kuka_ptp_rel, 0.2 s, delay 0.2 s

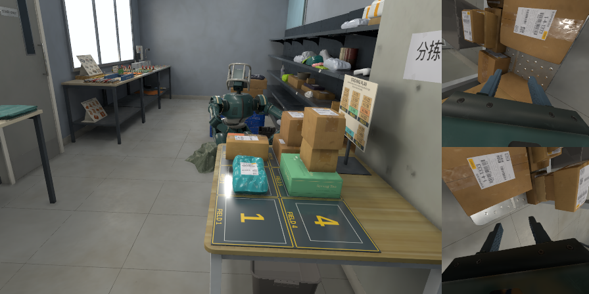R joints 81 14 -126 97 43 -70 36, 464 -93 375, 48 -20 -86, 81 -29 52, 55. L joints 66 38 -105 99 27 -50 -16, 510 136 380, 55 -13 -82, -79 23 -57, 56. Torso joints 21. Base. Camera 2456 -844 1307, -91 26 -34, 27 96 3

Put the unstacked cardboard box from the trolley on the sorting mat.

R: PTP_REL {A1 -2.56, A2 -0.11, A3 -0.70, A4 -2.15, A5 -3.34, A6 0.92, A7 0.60}
L: PTP_REL {A1 -2.05, A2 -1.87, A3 -0.04, A4 -4.87, A5 -1.19, A6 2.89, A7 0.15}
